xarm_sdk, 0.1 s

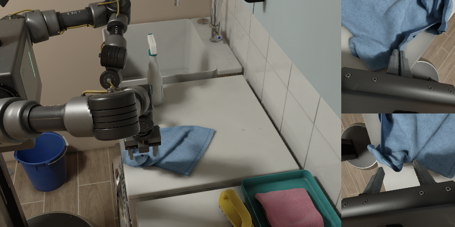R 454 -168 67, 0 28 -96, 100 0 0, 65. L 436 -6 26, 25 -48 -84, -89 -47 0, 2. Base. Camera 389 -1177 995, 12 79 -61, 98 -18 -3
right.set_servo_cartesian([454.0, -167.7, 67.0, 179.9, -16.2, 89.9])
right.set_gripper_position(502)
left.set_servo_cartesian([436.1, -6.1, 25.7, -179.9, -33.1, -62.3])
left.set_gripper_position(18)
base.move(0.0, 0.0, 0.0)

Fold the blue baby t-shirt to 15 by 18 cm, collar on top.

right.set_servo_cartesian([453.1, -165.2, 47.9, 179.8, -16.3, 89.8])
left.set_servo_cartesian([436.0, -6.5, 25.5, -180.0, -33.1, -62.3])
left.set_gripper_position(0)
